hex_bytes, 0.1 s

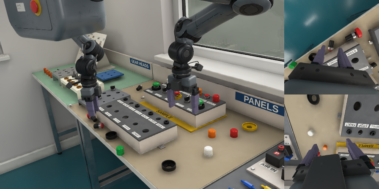R 109 446 951, 0 100 0, -74 0 68, 94. L -269 516 1136, -1 100 0, 22 0 98, 41. Base. Camera 601, -4 37 93, 100 10 0

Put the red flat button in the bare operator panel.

800800800800800800000800800800800800800A42800800800
